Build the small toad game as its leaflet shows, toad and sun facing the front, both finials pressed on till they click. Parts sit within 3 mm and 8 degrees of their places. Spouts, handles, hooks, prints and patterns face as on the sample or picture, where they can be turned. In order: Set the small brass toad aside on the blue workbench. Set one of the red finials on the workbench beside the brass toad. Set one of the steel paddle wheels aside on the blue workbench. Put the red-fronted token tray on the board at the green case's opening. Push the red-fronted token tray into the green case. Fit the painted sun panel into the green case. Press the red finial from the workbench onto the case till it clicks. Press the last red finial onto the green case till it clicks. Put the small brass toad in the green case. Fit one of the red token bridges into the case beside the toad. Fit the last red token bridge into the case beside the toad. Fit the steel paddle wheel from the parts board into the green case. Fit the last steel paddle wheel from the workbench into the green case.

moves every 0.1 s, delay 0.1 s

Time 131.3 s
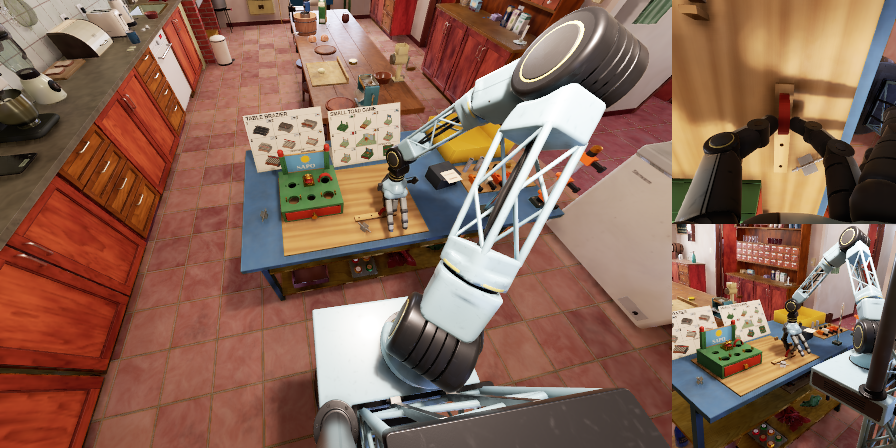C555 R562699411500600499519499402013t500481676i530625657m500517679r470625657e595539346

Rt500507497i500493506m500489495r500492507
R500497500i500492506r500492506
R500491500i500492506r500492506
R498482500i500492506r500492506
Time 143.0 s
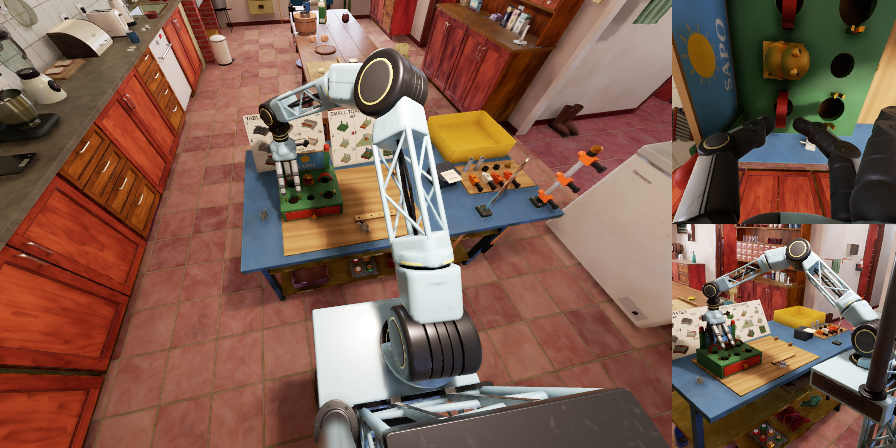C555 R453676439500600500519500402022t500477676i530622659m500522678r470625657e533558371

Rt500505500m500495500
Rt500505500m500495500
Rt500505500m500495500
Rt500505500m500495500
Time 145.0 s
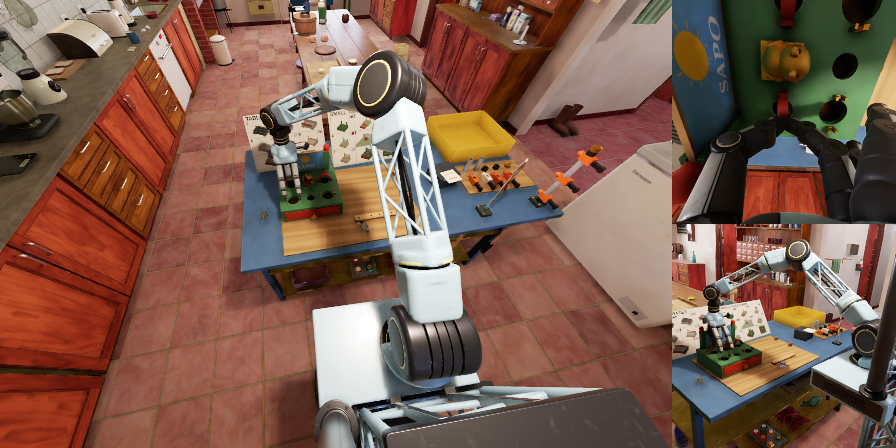C555 R453679439500600500519500402000t500490675i530611668m500508678r470603673e532559372

R499501500i500493504r500497501
R499501500r500497501
Ri500495503
Ri500495502
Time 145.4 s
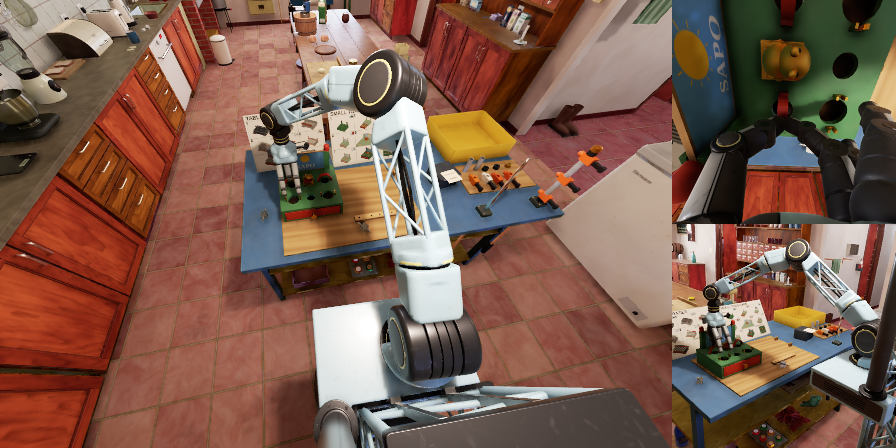C555 R453679439500600500519500402000t500490675i530603672m500508677r470597675e532558371

Ri500496502
Rm500486494
R500495500t500504498i500504498m500491496r500504498
R500486499499502500500t500492500i500515491m500505499r500516491
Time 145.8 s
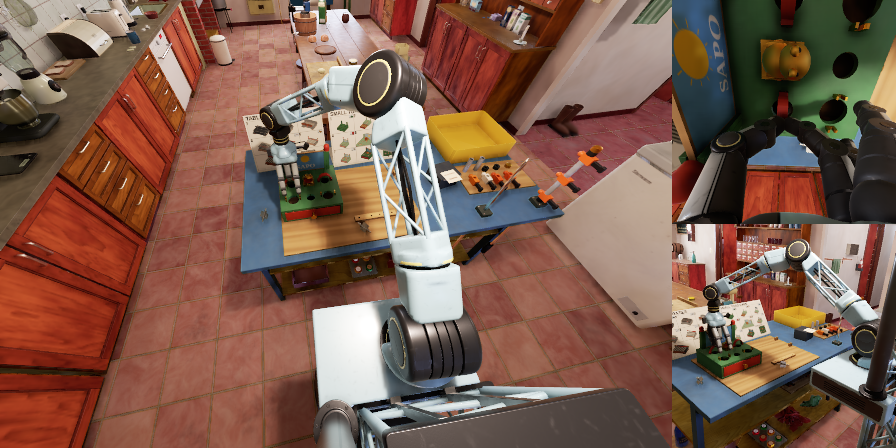C555 R453679439500600500519500402000t500490675i530599675m500508678r470595676e532558371

R508475495500505500500t500485500i500521486m500519500r500519489
R520470489500508500500t500485501i500520486m500522501r500522486
R535478481500511500500t500483501i500514489r500517488
R547495474500513500500
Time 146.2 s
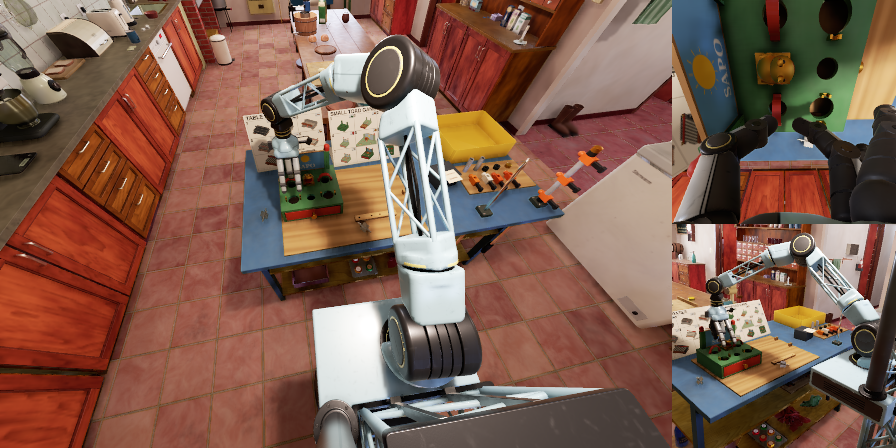C555 R458669436500600500511500401024t500477675i530620661m500525678r470617663e536552367

R553510470500515500500m500503500
R555515469499517500500
R554517469499518500500
R554517470499519500500
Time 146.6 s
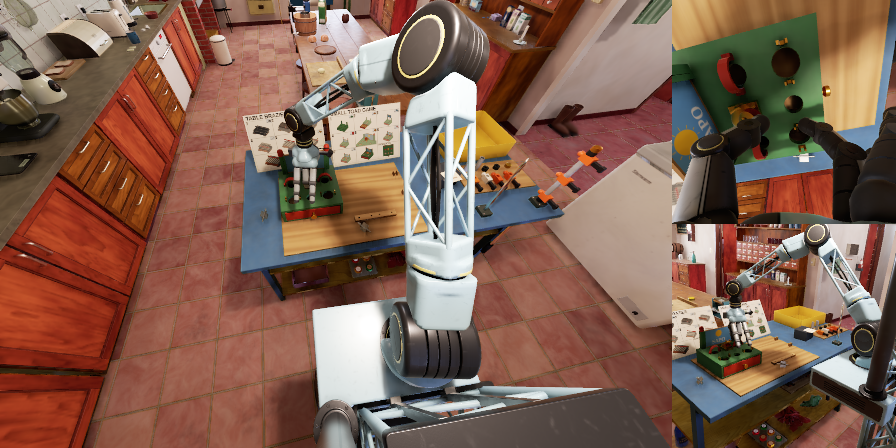C555 R479673424499600500489500401038t500468676i530625657m500530678r470625657e547539358

R554517469499519500500
R553517469499519500500
R554518469499519499500
R553518470499519499500
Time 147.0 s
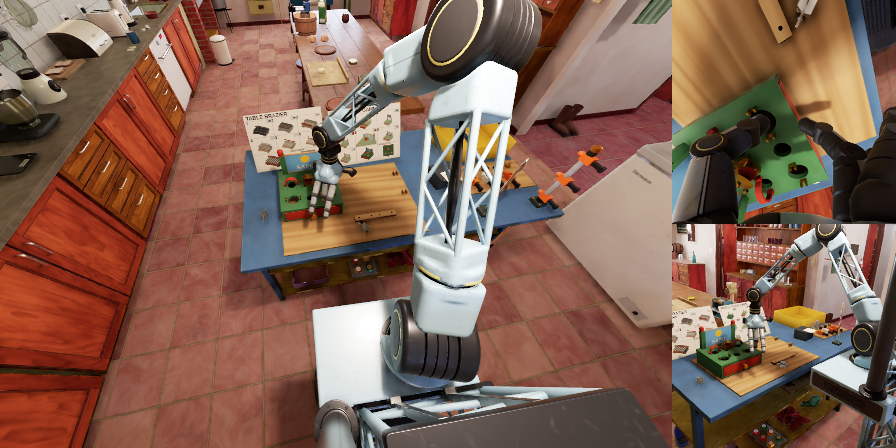C555 R501680411499600500462500407039t500468676i530625657m500530678r470625657e555531349

R553517470499518499500
R553518470499517500500
R551519471500515500500
R547521473500512500500
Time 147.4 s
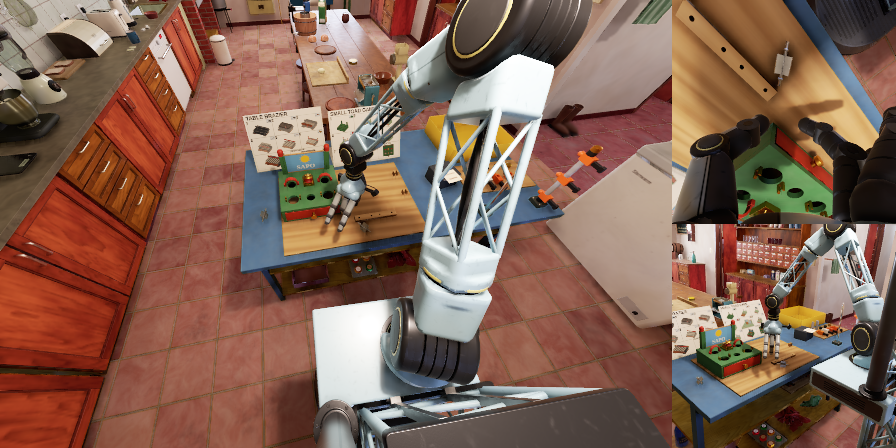C555 R523688399499600500440499420039t500468676i530625657m500530678r470625657e561526342

R536521479499509499500
R524520486499506499500
R511516494500503499500
R503512498500502500500
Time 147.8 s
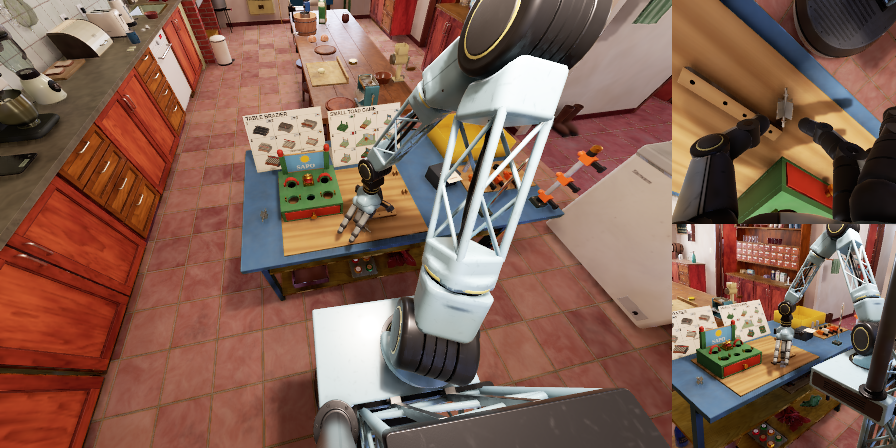C555 R536696391499600500431499428039t500468676i530625657m500530678r470625657e565526341

R500508500
R500506500
hold
hold
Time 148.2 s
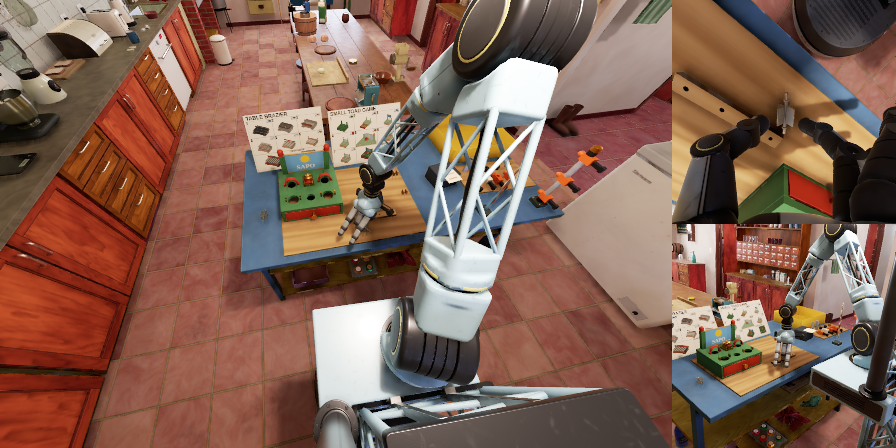C555 R537699391499600500430499429039t500468676i530625657m500530678r470625657e564528344

hold
R499506500500500499500
R497513500
R496517500500500499500
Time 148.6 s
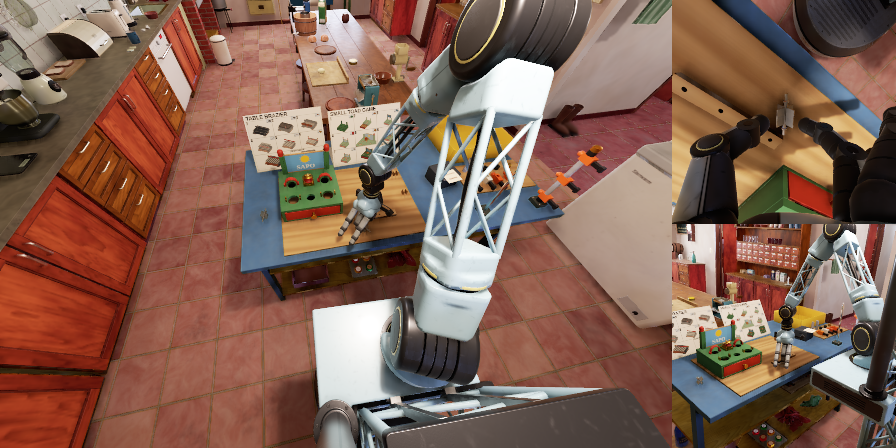C555 R536701391500600500430500429039t500468676i530625657m500530678r470625657e563528345

R499515500
R500509500
hold
R500500500
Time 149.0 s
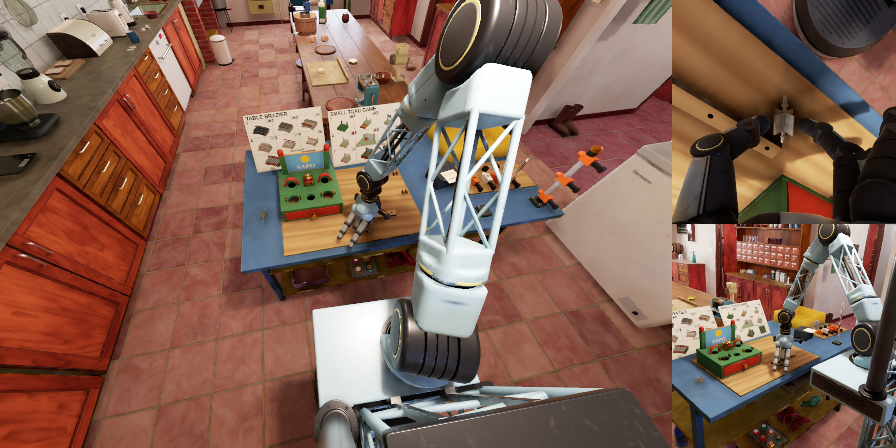C555 R536706391500600500430500429039t500468676i530625657m500530678r470625657e561532349

hold
Rt500502500m500498500
Rt500505500m500495500
Rm500491500
Rt500505500m500495500
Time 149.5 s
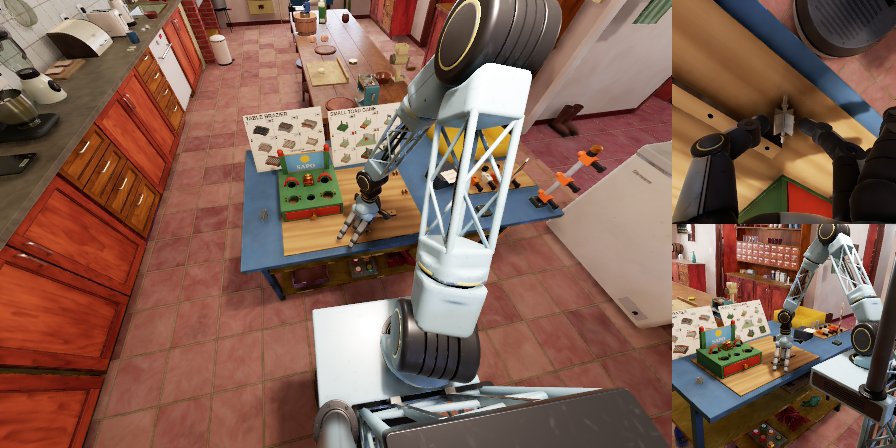C555 R536706391500600500430500429036t500469676i530625657m500528678r470625657e560532349

Rt500505500m500495500
Rt500505500m500496500
Rt500501500m500498500
Rt500504499i500496504m500494498r500497502
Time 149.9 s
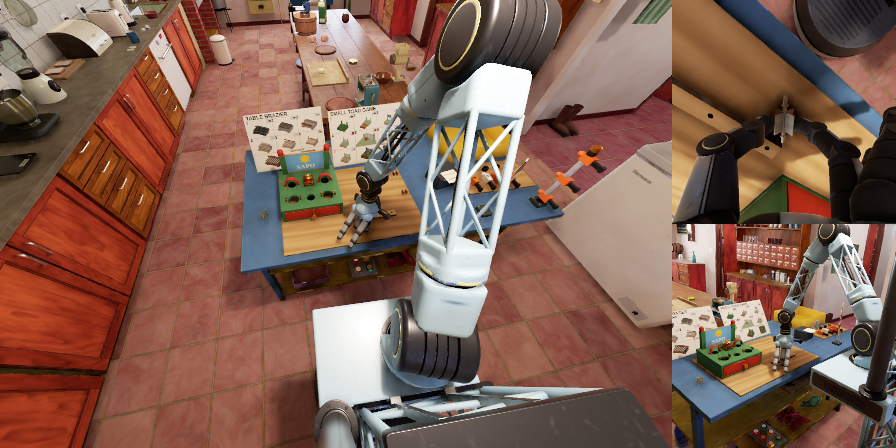C555 R536706391500600500430500429024t500475676i530625657m500522678r470625657e560532349

R500499500i500493506r500494505
R500491500500498500500t500505499i500493506m500493498r500493506
R499482501500495500500t500504499i500493505m500496499r500492506
R494469505500491500500i500493505m500496499r500492506
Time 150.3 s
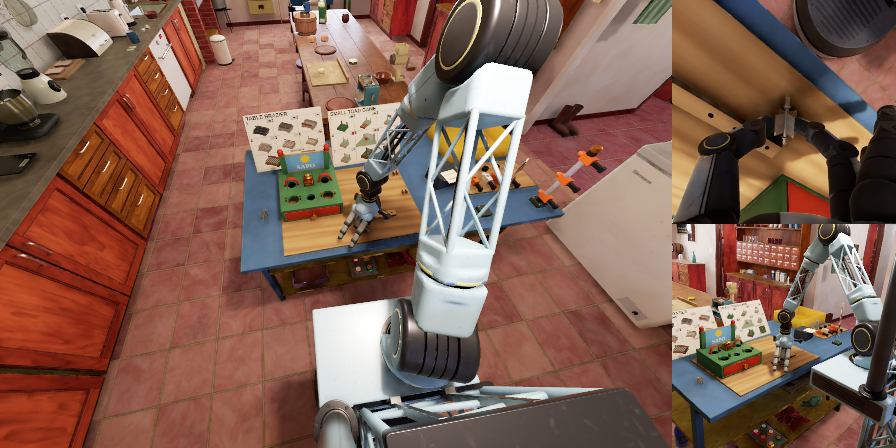C555 R536705391500600500431500428019t500477676i530619662m500519677r470620661e561531348

R487462511500486500500i500493505
R476460521500480500500i500492505r500494504
R465465529500475500500r500495503
R458471535499472500500i500495503r500495503
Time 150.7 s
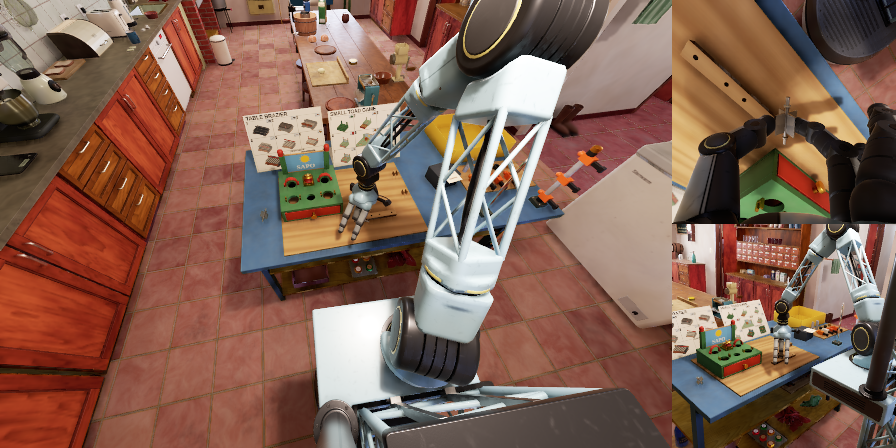C555 R530691396501600501446501416018t500477676i530611668m500519677r470612667e565525341

R455476538499470500500i500497502r500496502
R455479539500470501500
R455481538500472501500
R457488536500475501500
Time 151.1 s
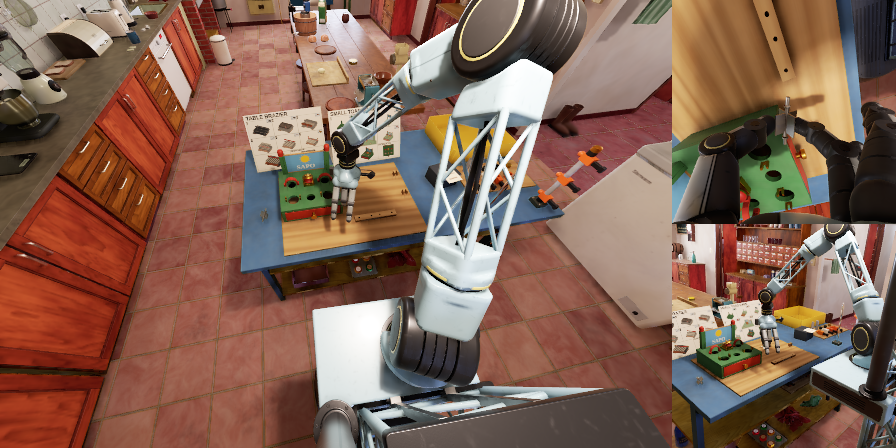C555 R513680410501600500484500401018t500477676i530606671m500519677r470606670e565530346

R460496532500479500500
R473508522501486500500
R486514511501492500500
R497515504501496501500
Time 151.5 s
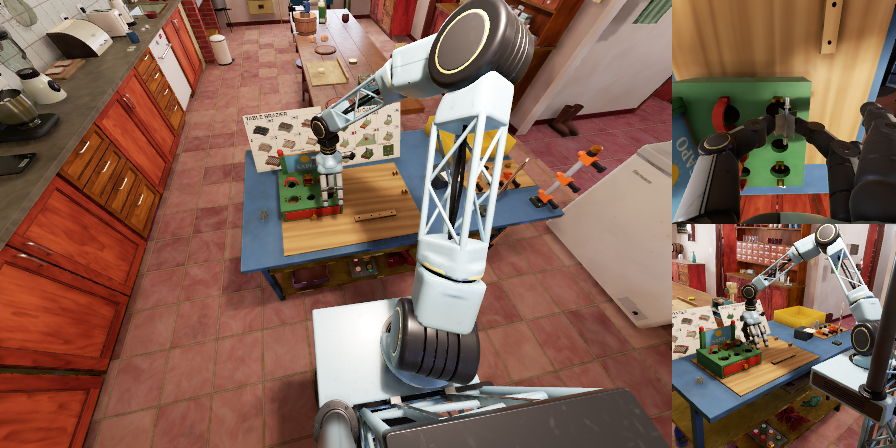C555 R497678423501600499514499401018t500477676i530605671m500519677r470606671e561539356

R500511501501497501500
R500508500
R500504499
R500502500500500500500
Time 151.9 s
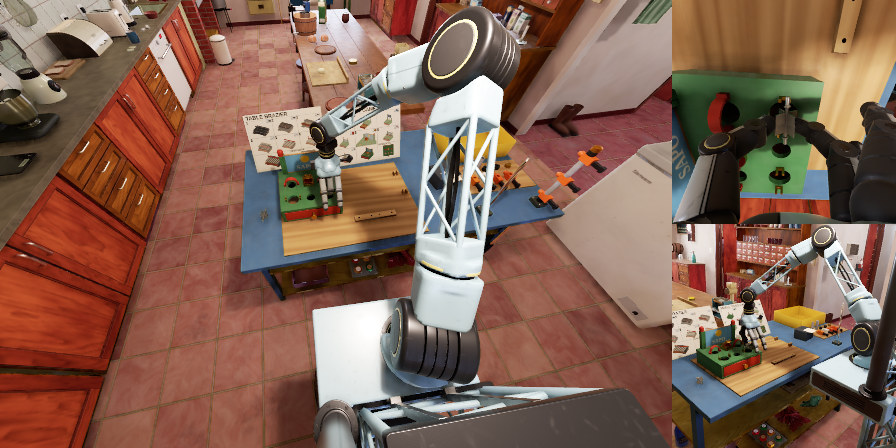C555 R496683424500600500519500402018t500477676i530605671m500519677r470606671e561542360

hold
hold
hold
R500500499502500501500
R499500499506500501500
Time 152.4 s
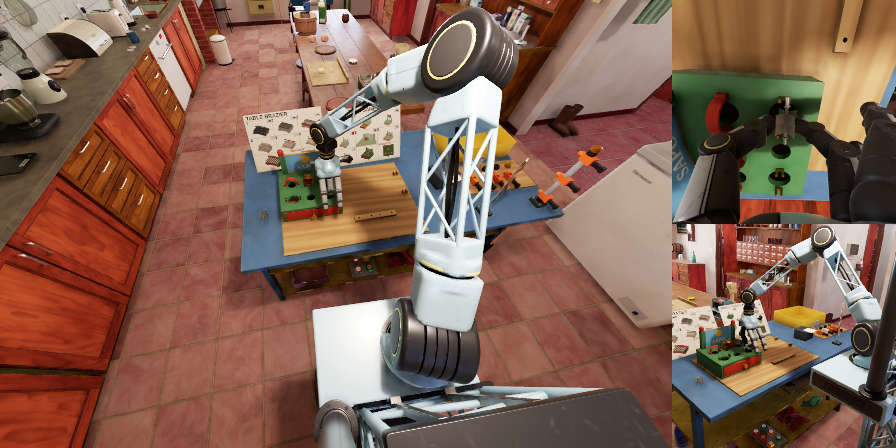C555 R496683424500600500519500402018t500477676i530605671m500519677r470606671e561542360

R498499499509500502500
R497499499511501502500
R499501500508501502500
R500503500504500501500
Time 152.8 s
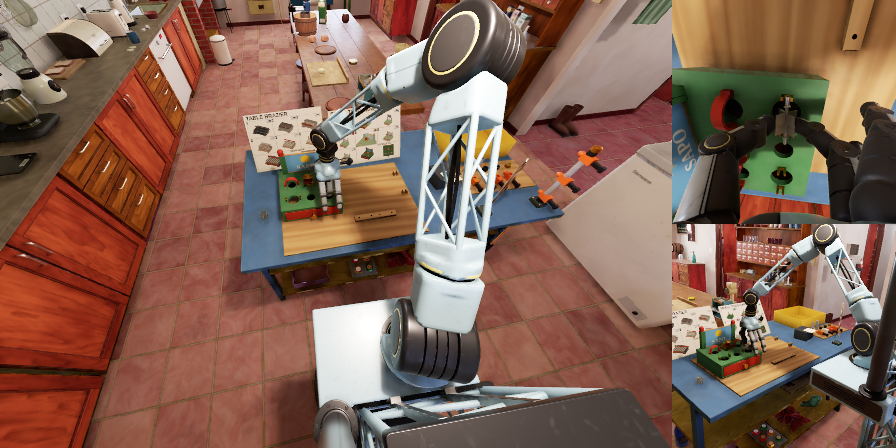C555 R496683424498599511518511402018t500477676i530605671m500519677r470606671e559537356

R500506501501500500500
R500506501
R500506500
R501505499
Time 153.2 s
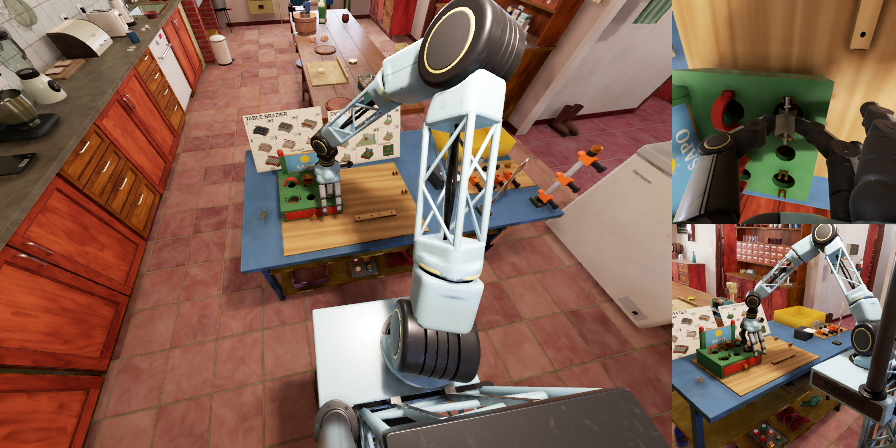C555 R495685424497599515518515403018t500477676i530605671m500519677r470606671e557537355

hold
R500501500
hold
hold
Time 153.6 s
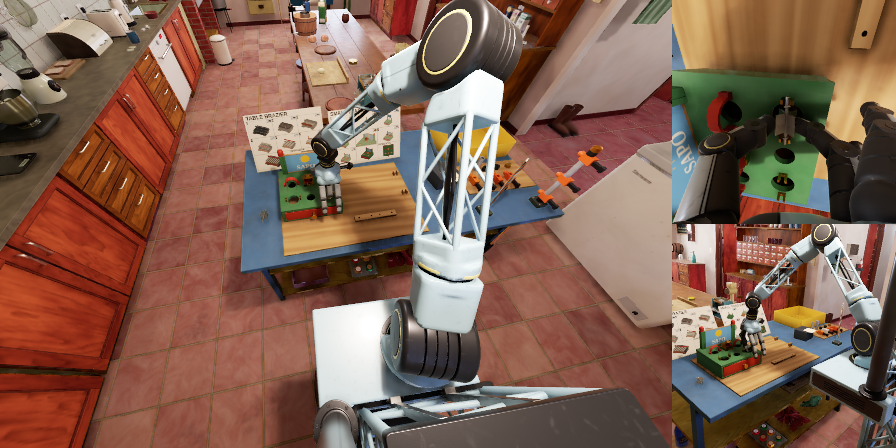C555 R495687424497599515518515403018t500477676i530605671m500519677r470606671e557537356

Rm500497499
Rt500501500m500499500
Rt500499500m500501500
hold
Rt500499500m500501500
Rt500498500m500501500
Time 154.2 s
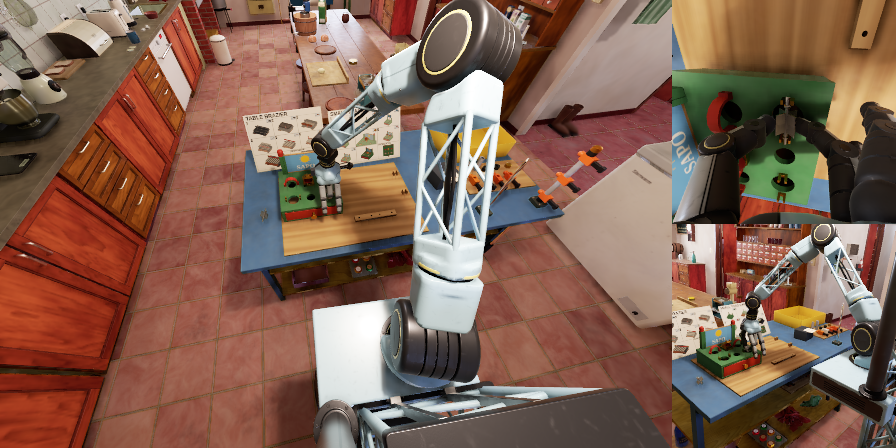C555 R495687424497599515518515403021t500476676i530605671m500520678r470606671e557537356

Rt500496500m500503500
Rt500494500i500507496m500507500r500507496
Ri500513491r500512492
Ri500515490m500505500r500514491
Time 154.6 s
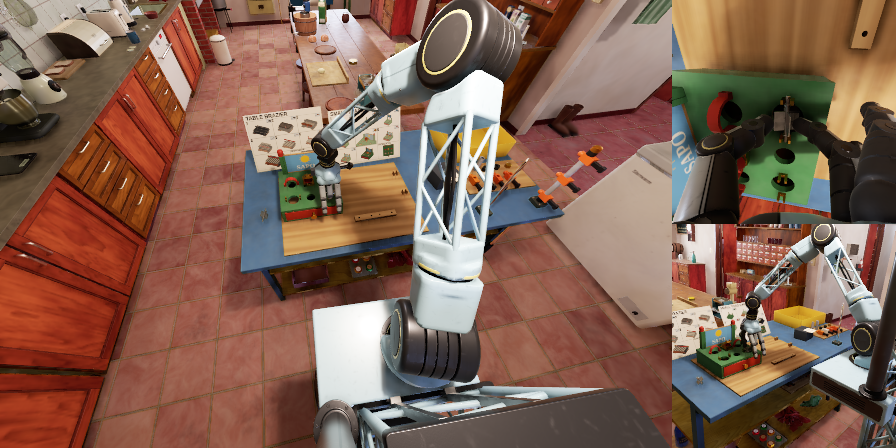C555 R495687424497599515518515403027t500473676i530607670m500523678r470607670e557537356

Rt500498500i500512491r500512491
Ri500508494r500508494
R499498500r500504496
R497491499500503500500i500502498r500502498
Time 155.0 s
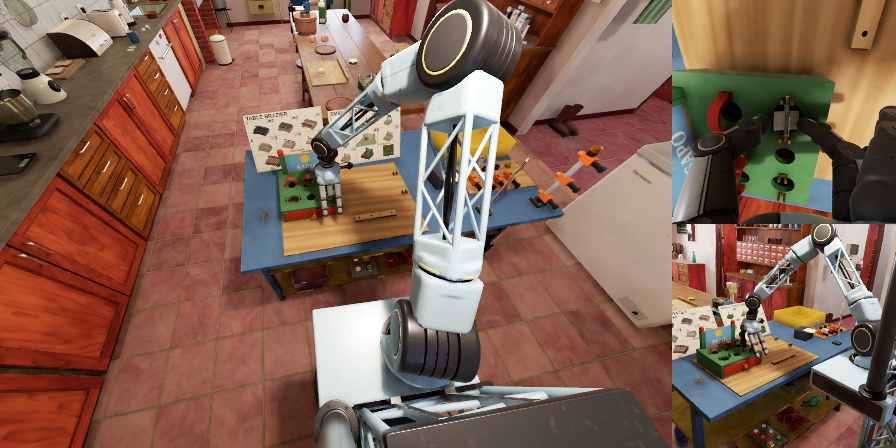C555 R495687424497599515518515403035t500470676i530623659m500528678r470622659e557537356

R492484498500507500500r500502498
R476482495499513500500r500503497
R459486493498520500500i500503497r500505496
R447493491498526499500
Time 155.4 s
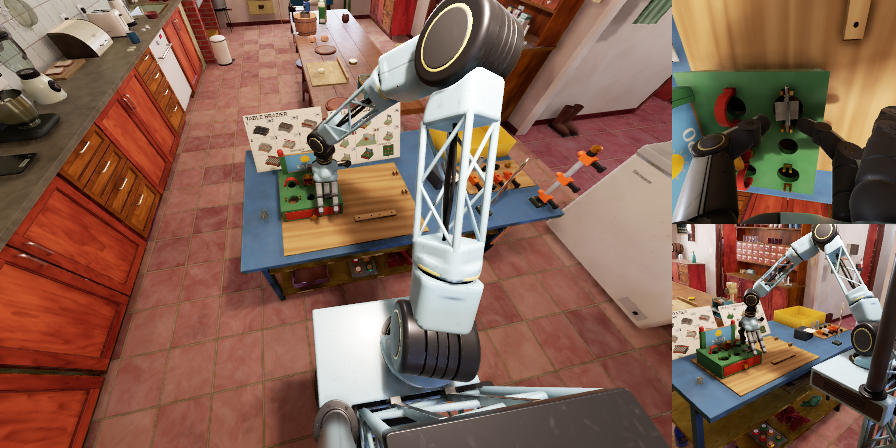C555 R491682423498599514508514401035t500469676i530622659m500528678r470621660e553535354

R443498490498530499500
R443501489498533500500r500501499
R444501490497535501500
R446502490498535502500
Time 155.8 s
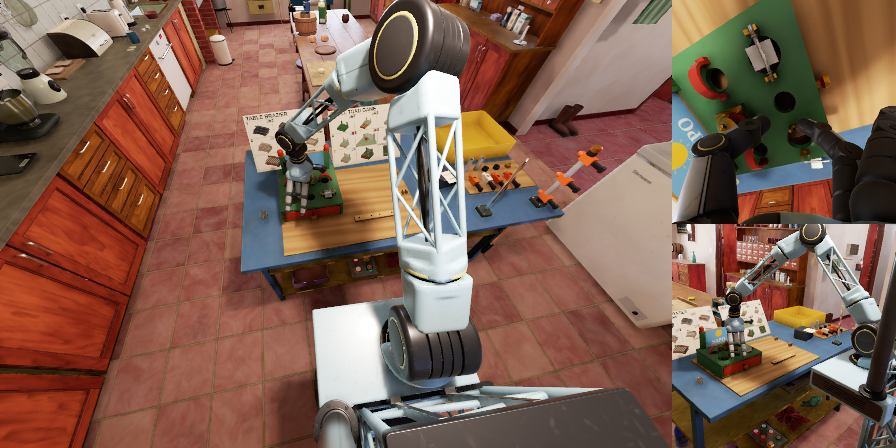C555 R469680419504599510468511406035t500469676i530622659m500528678r470625657e534537354

R447502490498536502500
R447502490498536502500
R446502490498536502500
R445506490499535503500
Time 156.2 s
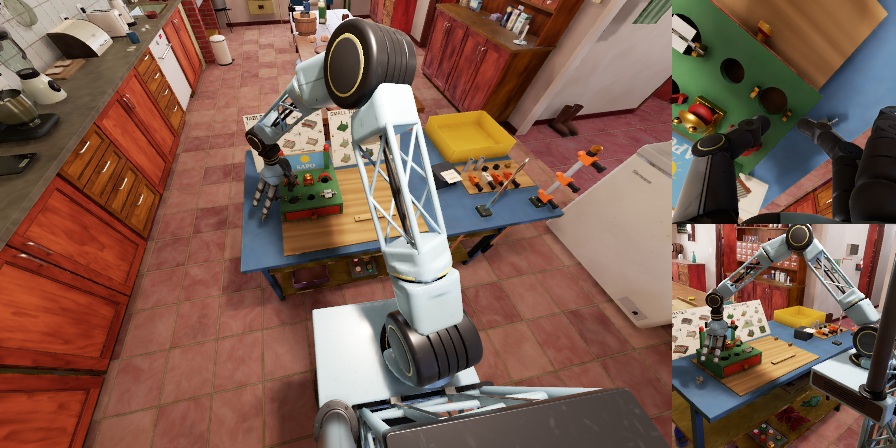C555 R447681415505600504426506434035t500469676i530622659m500528678r470625657e516543354

R445513489500535503500
R454526491500532503500
R465537493500528503500
R482538497500520502500
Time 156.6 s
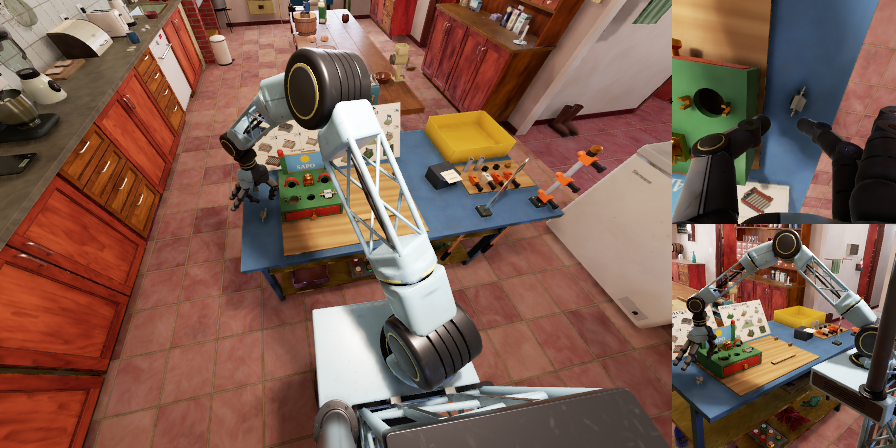C555 R425686411503600500403503477035t500469676i530622659m500528678r470625657e500551353

R494530499500513502500
R501520500501507502500
R502513500501504501500
R500508500500502501500
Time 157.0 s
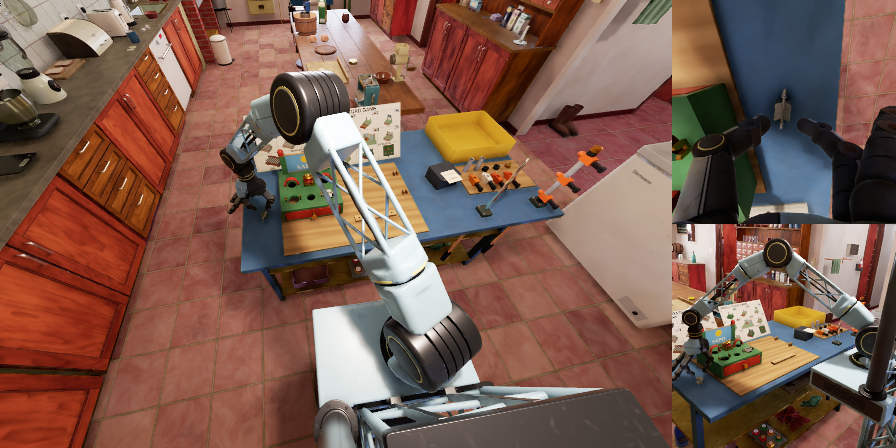C555 R421699410501600500400501499035t500469676i530622659m500528678r470625657e493558355

R500505501
R501502501500501500500
hold
R500500499
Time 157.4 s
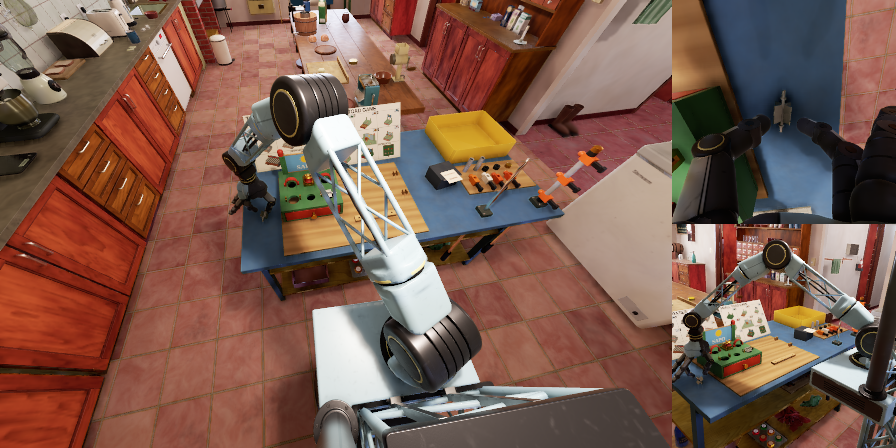C555 R420701410500600500400500501035t500469676i530622659m500528678r470625657e492560355

hold
hold
hold
R502506500
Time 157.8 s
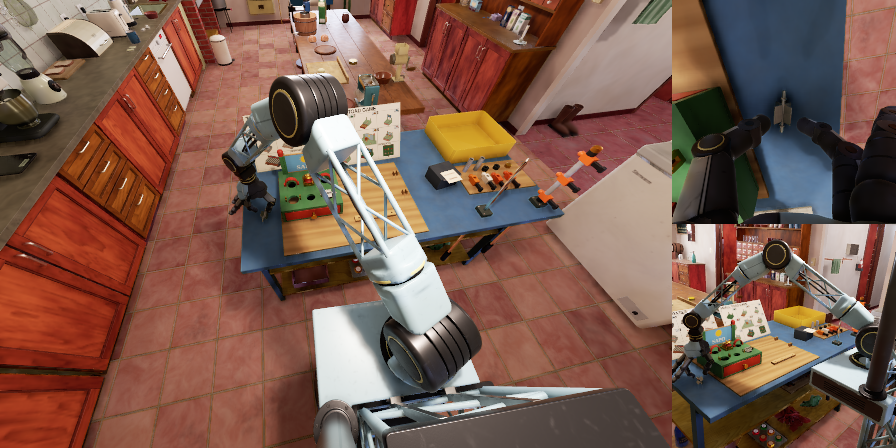C555 R421702410500600500400500501035t500469676i530622659m500528678r470625657e492559355

R503513500500501501500
R503518500
R501516500
R500509500
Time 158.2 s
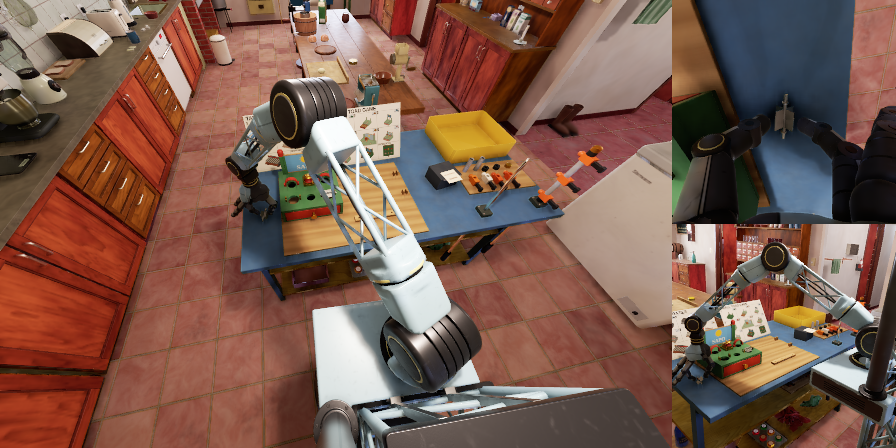C555 R421707410500600500400500502035t500469676i530622659m500528678r470625657e492561357

R500503500
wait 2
Rt500504500i500502498m500497500
Rt500505500m500496500
Rt500505500m500496500
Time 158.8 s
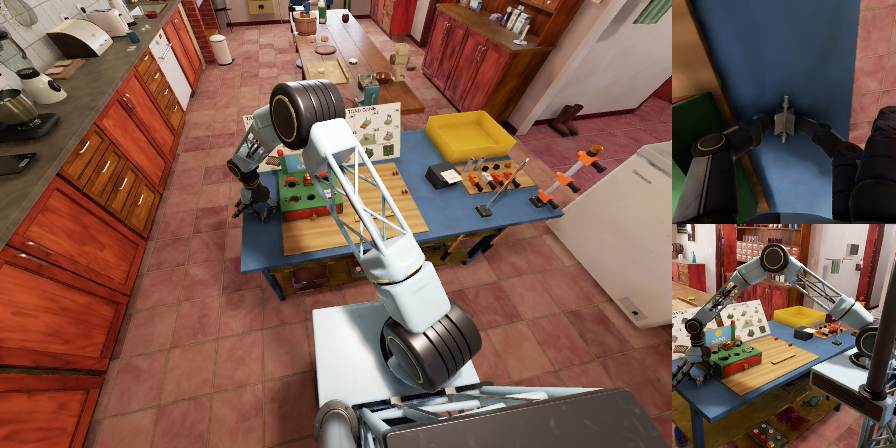C555 R421708410500600500400500502033t500471676i530622660m500527678r470625657e491563357

Rt500505500i500503497m500496500
Rt500505500m500496500
Rm500496500
Rt500502499i500503497m500497499r500498501
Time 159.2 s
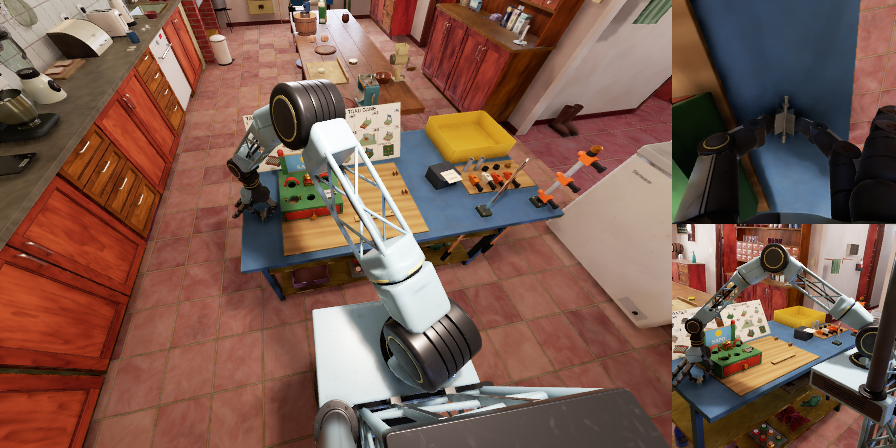C555 R421708410500600500400500502023t500476676i530621660m500523678r470625657e491563357

Rt500503498i500499500m500495498r500494505
R500495500500498500500i500497502r500493506
R500487500500494500500t500504499i500497503m500494499r500492506
R501474500500486500500i500499501r500492506
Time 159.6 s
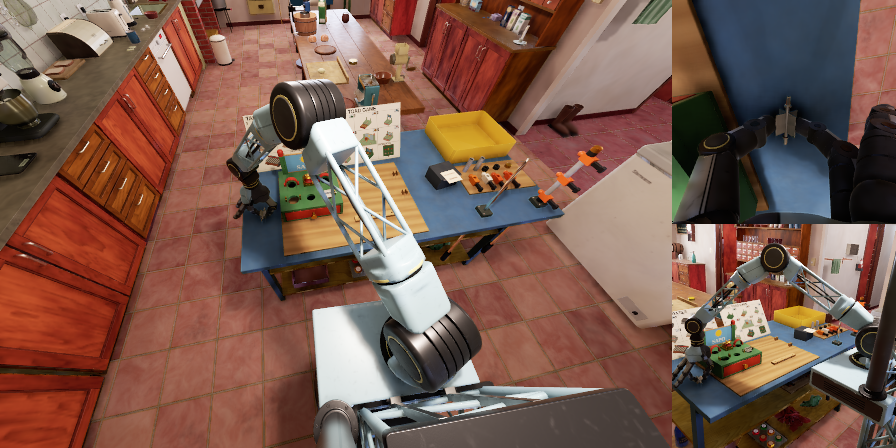C555 R421707410500600500400500500019t500478675i530615665m500520677r470619662e491563357

R502463500500477500500t500503500r500492506
R504456501500469500500i500499500r500492505
R507457501500464500500t500504499i500499501r500493505
R513461503499462500500
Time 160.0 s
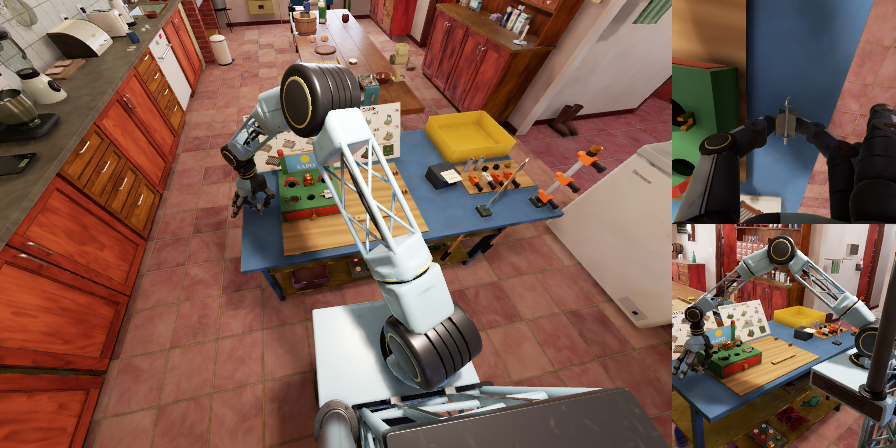C555 R422692410499600500406500466018t500478675i530614666m500520678r470609669e498556356

R519467504499462500500i500496502m500495498r500497502
R526474505499462500500i500498501
R531480506500462500500
R535487507500462499500i500496503
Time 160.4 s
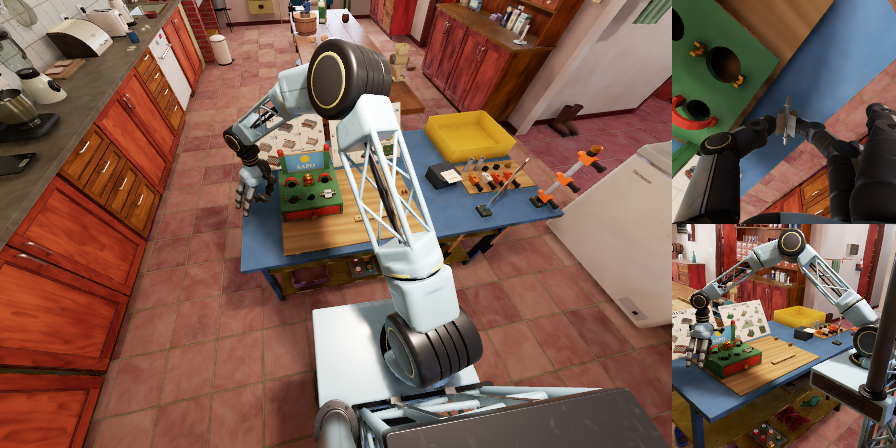C555 R431680411499600500438499422018t500479675i530611667m500520677r470605671e511549357

R538493508499462499500
R540498508499463500500
R543502509499464500500i500499500
R538505507500470500500
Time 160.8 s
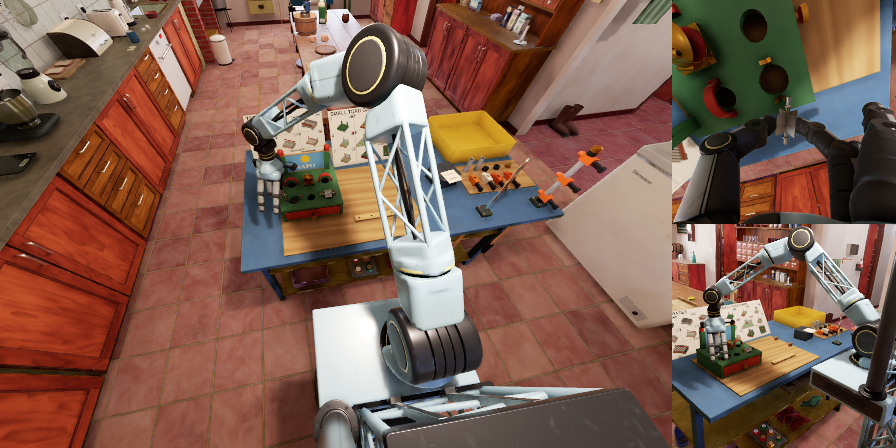C555 R446677415500600500487500401018t500479675i530608670m500520677r470605671e526546360

R527510505500478500500
R515513503499486500500i500498501
R506512501499492500500
R502509501500496499500
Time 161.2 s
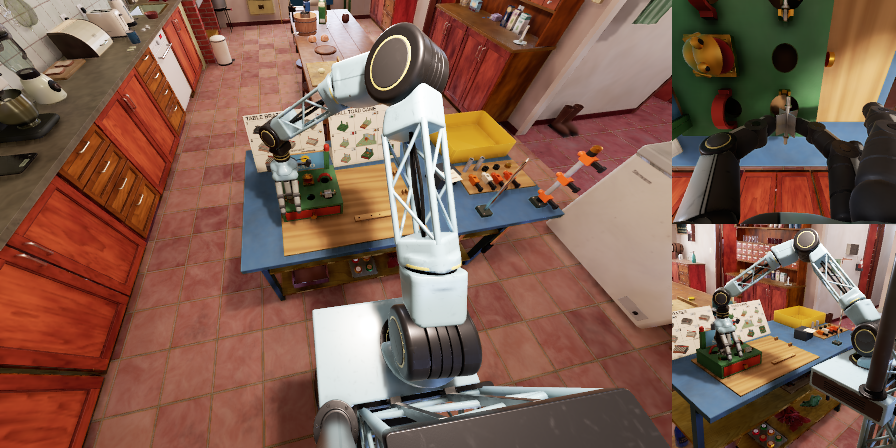C555 R456681417500600499516499401018t500479675i530607670m500520677r470605671e537547363

R500505499500498499500
R500503499500499500500
hold
hold
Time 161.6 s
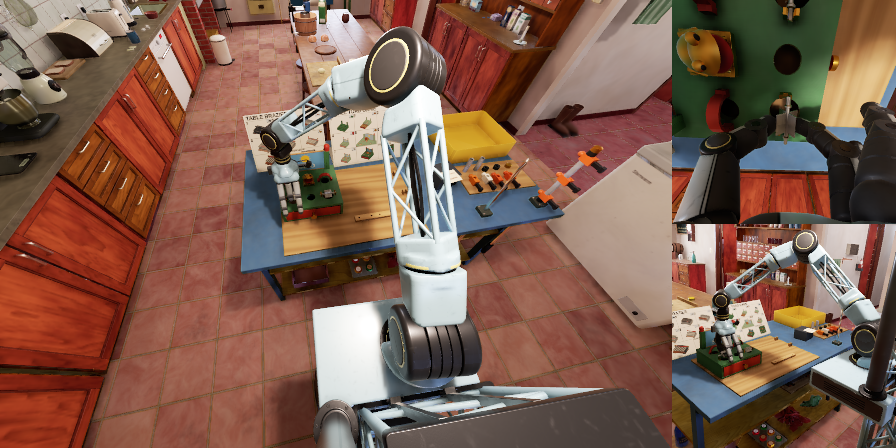C555 R456683417500600499519500402018t500479675i530606671m500520677r470605671e537549365

hold
hold
R501500502501500500500
R501500504502500500500
R501502503
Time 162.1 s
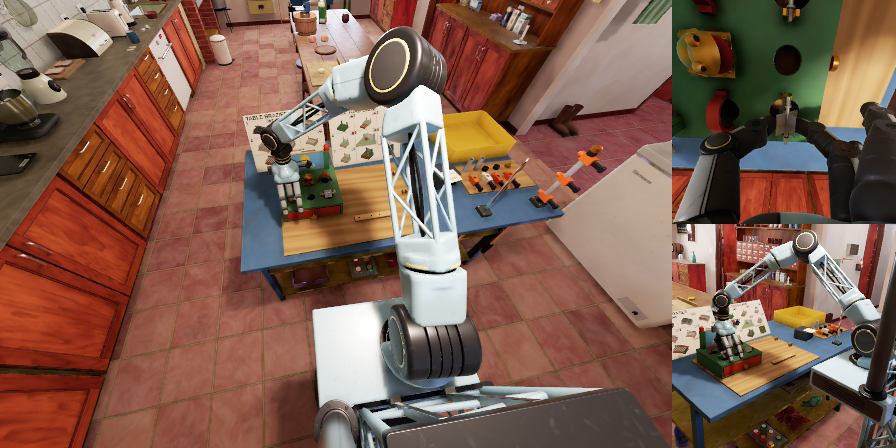C555 R457683417500600500519500402018t500479675i530606671m500520677r470605671e537549365

R500504501
R500506500
R500506500
R500506500
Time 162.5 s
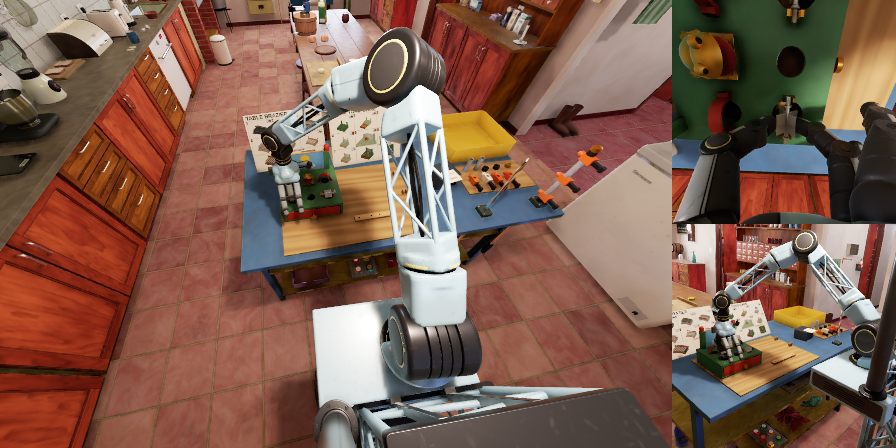C555 R457685418500600501519501402018t500479675i530606671m500520677r470605671e536549365

R500506500
R500506500
R501505500
R501504500
